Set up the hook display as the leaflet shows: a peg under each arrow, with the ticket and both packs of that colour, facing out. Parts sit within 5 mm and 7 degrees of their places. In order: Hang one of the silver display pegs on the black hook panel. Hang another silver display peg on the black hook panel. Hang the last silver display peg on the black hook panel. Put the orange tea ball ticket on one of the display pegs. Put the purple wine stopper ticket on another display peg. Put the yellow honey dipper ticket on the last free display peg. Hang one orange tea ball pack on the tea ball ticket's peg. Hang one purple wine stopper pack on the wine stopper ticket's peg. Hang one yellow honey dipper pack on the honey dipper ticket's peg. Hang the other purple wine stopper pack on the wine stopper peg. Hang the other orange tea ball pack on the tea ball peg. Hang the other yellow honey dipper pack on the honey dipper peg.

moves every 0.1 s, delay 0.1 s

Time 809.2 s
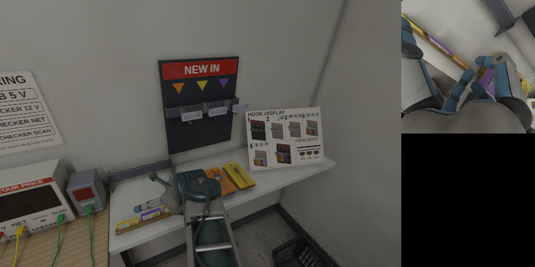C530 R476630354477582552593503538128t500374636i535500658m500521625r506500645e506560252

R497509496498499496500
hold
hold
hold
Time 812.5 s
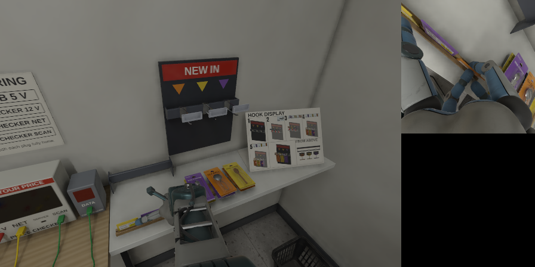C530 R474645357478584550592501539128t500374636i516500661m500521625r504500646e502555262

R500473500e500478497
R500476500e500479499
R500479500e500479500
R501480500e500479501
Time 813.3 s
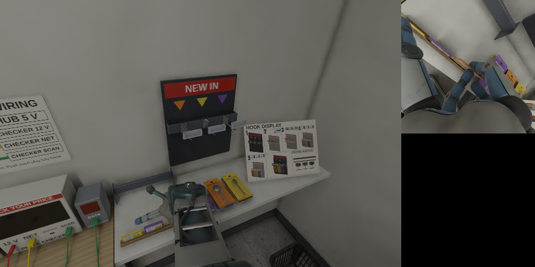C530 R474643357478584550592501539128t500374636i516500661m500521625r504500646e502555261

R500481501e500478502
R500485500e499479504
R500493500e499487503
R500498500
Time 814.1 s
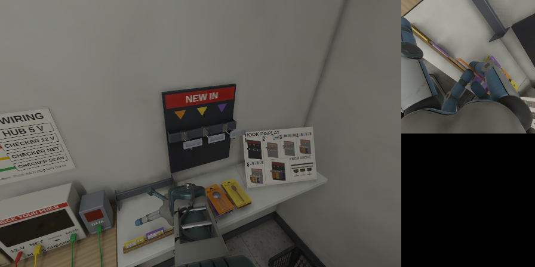C530 R474645357478584550592501539128t500374636i516500661m500521625r504500646e501556262

R508479507500500499500
R513467512501500499500
R515459515
R517454517501500499500
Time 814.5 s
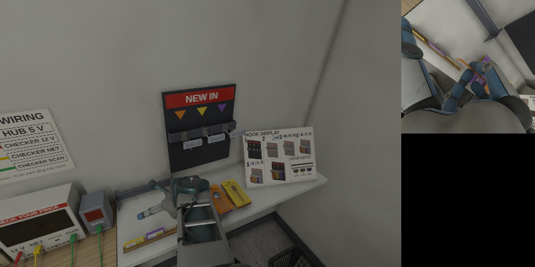C530 R478635360479583551592500539128t500374636i516500661m500521625r504500646e502557260

R518452518
R518451518
R518451518501500499500
R518452518
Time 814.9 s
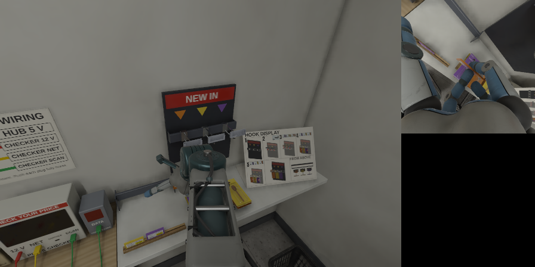C530 R484617366479583552592498539128t500374636i516500661m500521625r504500646e503557262

R518452519
R516455521500500499500
R513459524500500498500
R507465527499500498500
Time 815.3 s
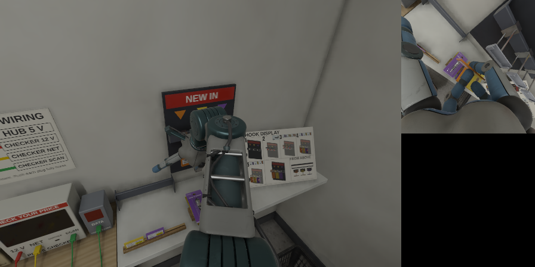C530 R492594375481583553592496539128t500374636i516500661m500521625r504500646e506556275

R503472530498500498500
R501480530498500497500
R498485527498500497500
R497490519
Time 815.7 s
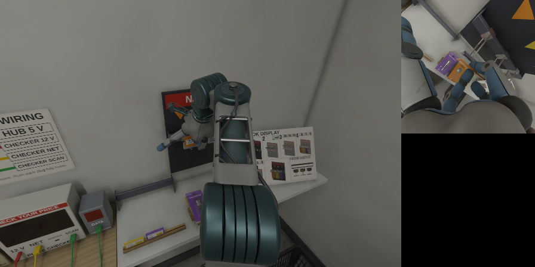C530 R494583387486585550592493539128t500374636i516500661m500521625r504500646e512556294

R499495512499500500500
hold
R499499501
hold
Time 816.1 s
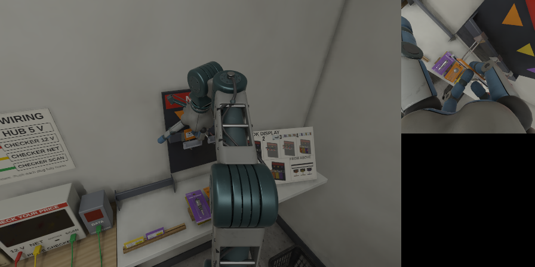C530 R494581391486586549592492539128t500374636i516500661m500521625r504500646e514556299

hold
R501506501
R500511502
R497511500
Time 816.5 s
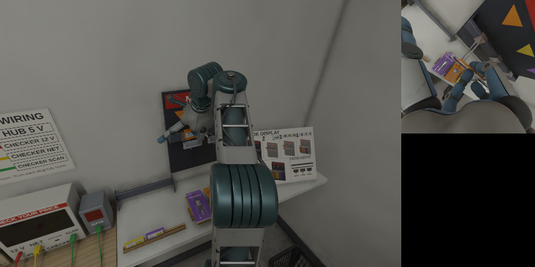C530 R493583392486586549592493539128t500374636i516500661m500521625r504500646e512556298

R498508499
R499505499500501501500e494501498
R499503499499500502500e499501503
R500503500499500503500e505500505
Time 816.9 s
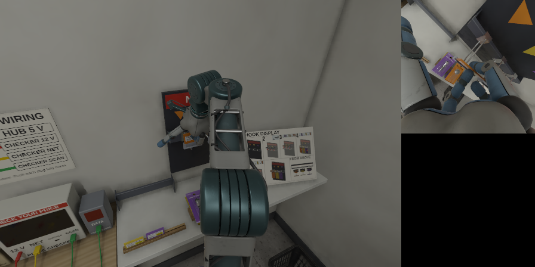C530 R493586391486586549592493539128t500374636i516500661m500521625r504500646e510556296

R502503501499500503500e509499505
R502505500498500503500e509499504
R501507500498500503500e506499503
R501508500499500503500
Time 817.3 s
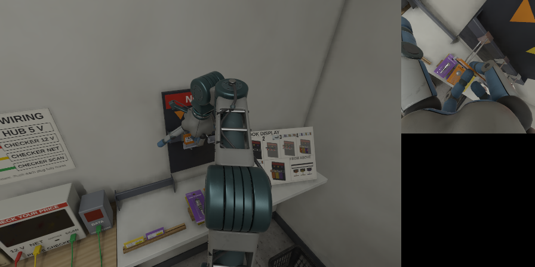C530 R493587391482586547592498539128t500374636i516500661m500521625r504500646e512556298

R501508500499500503500
hold
hold
hold
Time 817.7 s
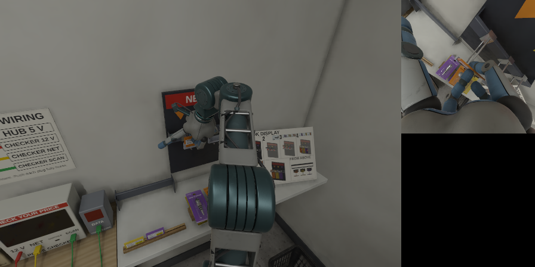C530 R493590391479586546592502539128t500374636i516500661m500521625r504500646e513556298

Ri507500500r502500499
Rr503500498
Ri507500500r504500498
Ri507500499r503500498
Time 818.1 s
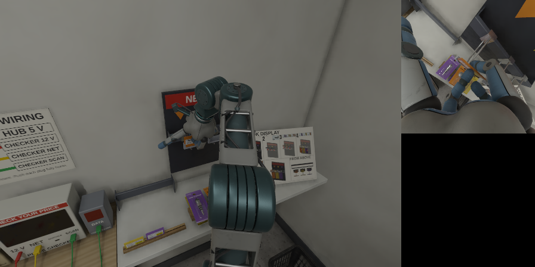C530 R493590391479586546592502539128t500374636i521500661m500521625r506500645e513556298

Ri510500501
Ri508500501r499500500
Rr498500501
Ri502500501r496500502
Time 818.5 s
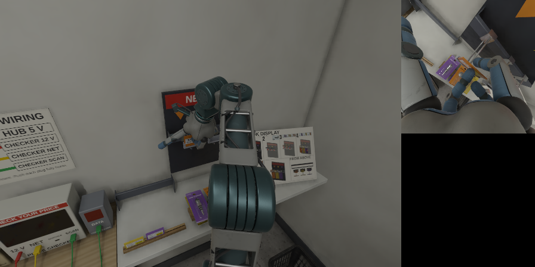C530 R493590391479586546592502539128t500374636i530500661m500521625r507500644e513556298

Rr496500503
hold
Rr500500501
Rr502500499
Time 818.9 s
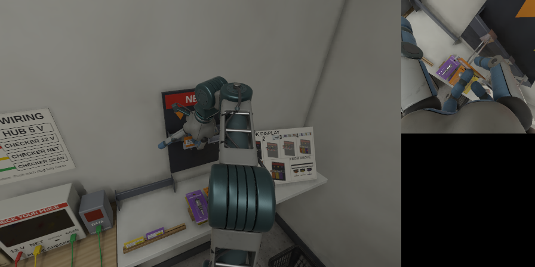C530 R493590391479586546592502539128t500374636i532500662m500521625r503500647e513556298

hold
R501499498501500500500
R501497497502500500500r503500497
R501490497504500502500i500500499r502500498
R502484495506500503500i502500498r501500499
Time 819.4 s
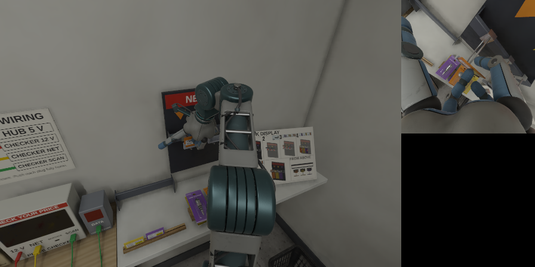C530 R493589391479585548592501539128t500374636i532500662m500521625r506500645e513556296

R509486482506500503500i505500498
R513494467505500502500
R510507459i502500498
R502521459501500500500i499500498
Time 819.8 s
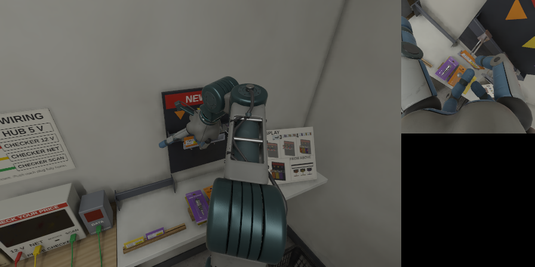C530 R497585381476580555592501539128t500374636i536500660m500521625r506500644e511556281

R489533468i499500498
R480540477499500499500
R477544482498500499500
R476545482498500499500
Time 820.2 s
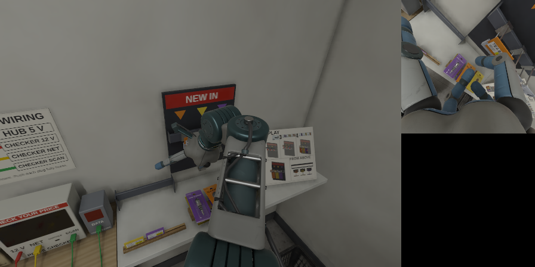C530 R492599369475580555592502539128t500374636i535500658m500521625r506500644e504559264

R476544482498500498500
R475544482
R475544483499500498500
R475544483
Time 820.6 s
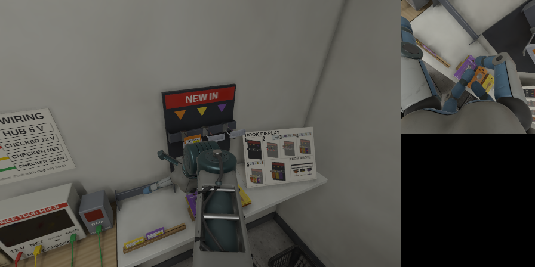C530 R481618362476581553592501539128t500374636i535500658m500521625r506500644e504559256

R475544483499500499500
R475544483499500499500
R475544483499500499500e492493508
R474543483499500499500e484492512
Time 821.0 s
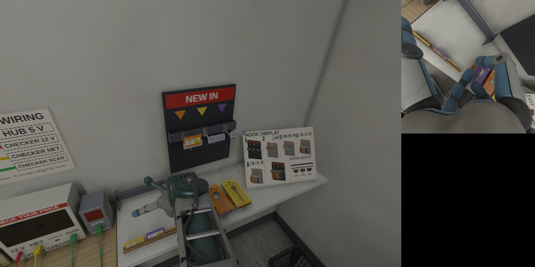C530 R471637355477582552592500539128t500374636i535500658m500521625r506500644e503557257

R474543483e480495515
R476542484499500499500e479499517
R479536487e481502515
R483527490e484504511
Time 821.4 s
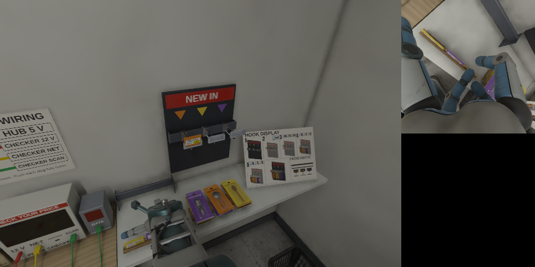C530 R461655348479584550592500539128t500374636i535500658m500521625r506500644e495556263

R489518493
R494510496500500500500
hold
hold
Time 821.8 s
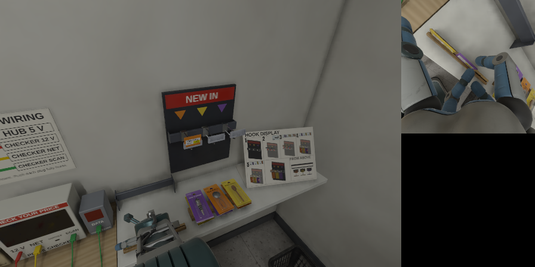C530 R457662345479584551592500539128t500374636i535500658m500521625r506500644e492557266

R500500500
hold
R500502501
R499508503
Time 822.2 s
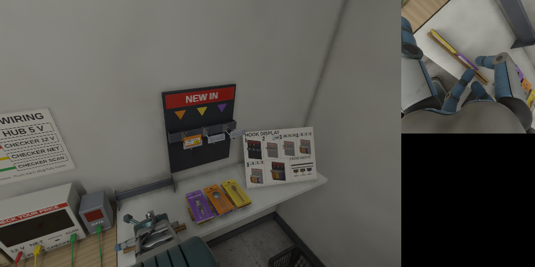C530 R457662346479584551592500539128t500374636i535500658m500521625r506500644e492557266

R497514506
R497518506
R498520504499500500500
R499519502
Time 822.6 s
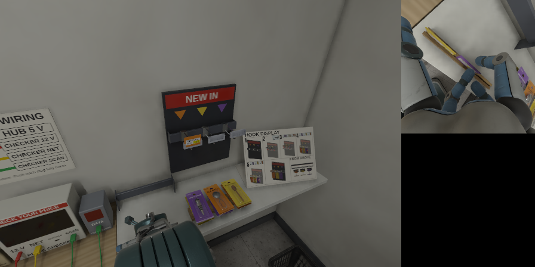C530 R456670348479584550592500539128t500374636i535500658m500521625r506500644e489559274

R500516502
R500511502
R499506502
hold
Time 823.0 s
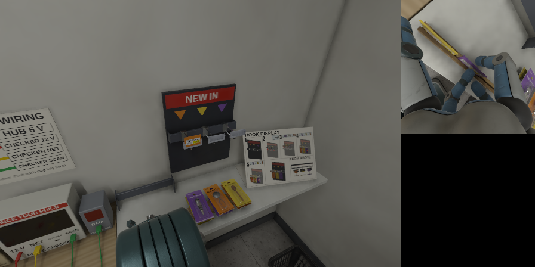C530 R455675349479584550592500539128t500374636i535500658m500521625r506500644e487561278

hold
hold
Ri493500501
hold
Ri493500501
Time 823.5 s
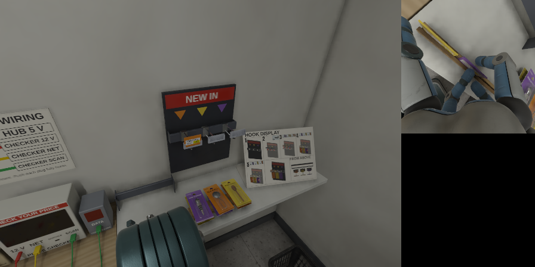C530 R455675349479584550592500539128t500374636i534500658m500521625r506500644e487561278

Ri493500501
Ri493500501
Ri493500501
Ri493500500
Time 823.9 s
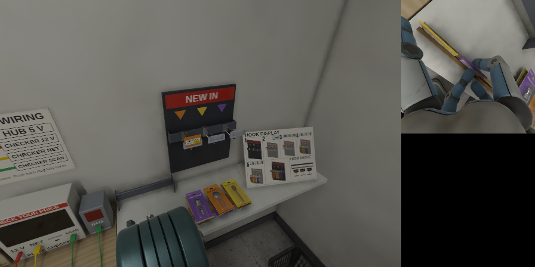C530 R455675349479584550592500539128t500374636i524500660m500521625r506500644e487561278

Ri491500499
Ri490500498
Ri491500498r499500501
Ri490500497
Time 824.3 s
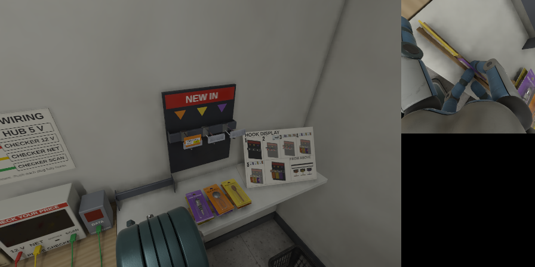C530 R455675349479584550592500539128t500374636i518500660m500521625r505500645e487561278

R501501500i489500497
R501501500
R501496500r501500500
R500491500r503500499
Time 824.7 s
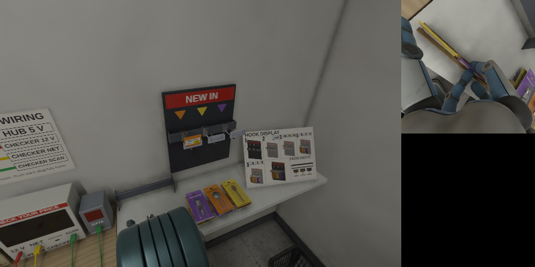C530 R455674349479584550592500539128t500374636i516500661m500521625r504500646e487561278

R500484500
R500480500
R500479500
R500480500
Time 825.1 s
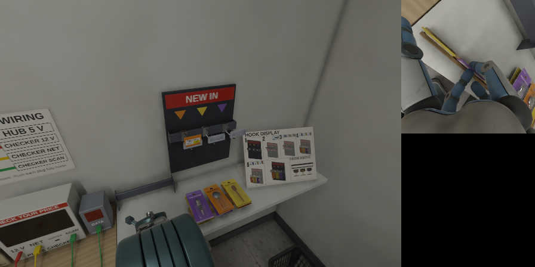C530 R455667349479584550592500539128t500374636i516500661m500521625r504500647e490558272

R500485500
R500491500
hold
hold
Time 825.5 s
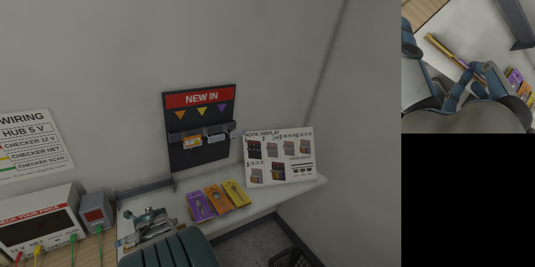C530 R455662349479584550592500539128t500374636i516500661m500521625r504500647e491557269

hold
R508493505
R517486509501500500500
R527478515
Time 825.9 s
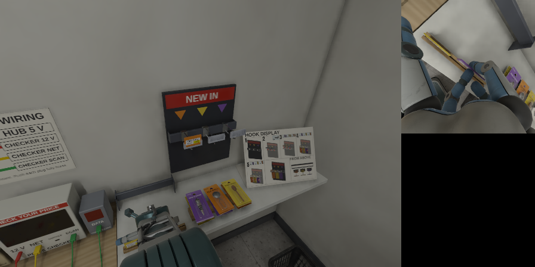C530 R457660350479584550592500539128t500374636i516500661m500521625r504500647e492557269

R534473518502500501500
R537469521
R539468522501500500500
R539468523501501500500
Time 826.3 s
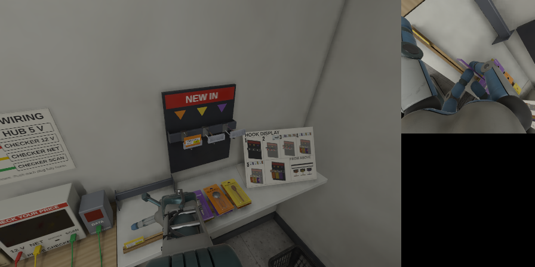C530 R474646359478582552592499539128t500374636i516500661m500521625r504500647e498556264

R539468522502501500500
R539468522502500500500
R539468522
R539468522501500500500
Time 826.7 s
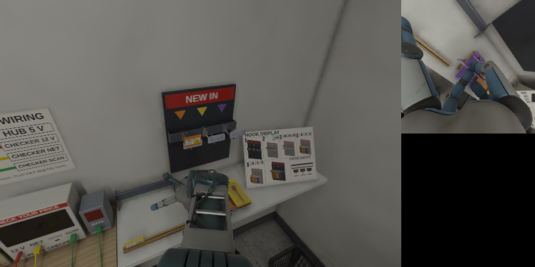C530 R490633368478581554592498539128t500374636i516500661m500521625r504500647e499556266

R540468522502500500500
R539468522502500500500
R539468522
R539469522502500501500
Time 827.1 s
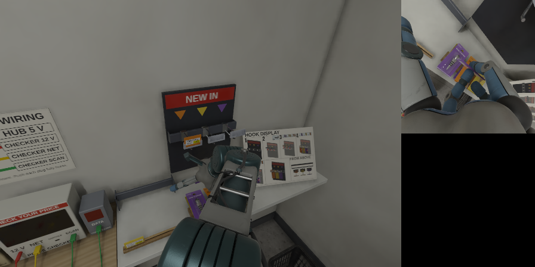C530 R507619377479580556592497539128t500374636i516500661m500521625r504500647e502556274

R540469522
R540468522502500500500
R539468522502500500500
R538468522502500501500
